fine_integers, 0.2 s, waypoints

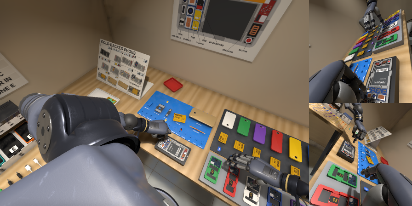R 460 -65 89, -4 26 -97, -13 96 26, 96, tips 15 -12 123, 21 106 124, 4 106 125, -13 107 122, -28 104 102. L 326 258 63, 28 -20 -94, -76 55 -34, 0, tips 21 -45 81, 17 -49 125, 6 -44 75, -10 -40 67, -23 -39 60. Base. Head 51 51. Camera 98 60 715, 39 49 -78, 78 -62 0
46032,-6514,8910,2054,-30891,-4059,9600,1496,-1207,12305,2110,10567,12423,395,10634,12532,-1255,10670,12162,-2816,10437,10222,32640,25845,6269,-13439,26195,-4584,0,2093,-4464,8076,1740,-4884,12477,628,-4361,7465,-1037,-3980,6651,-2252,-3901,5990,0,0,0,8980,8907

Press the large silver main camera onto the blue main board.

46040,-6504,8959,1997,-30924,-4054,9600,1492,-1200,12307,2113,10562,12425,393,10631,12533,-1256,10666,12164,-2816,10434,10224,30868,25224,4758,-13373,26292,-4536,0,2160,-4450,8081,1664,-4932,12491,615,-4331,7477,-1026,-3968,6791,-2200,-3835,6038,5,6,4,8956,8905
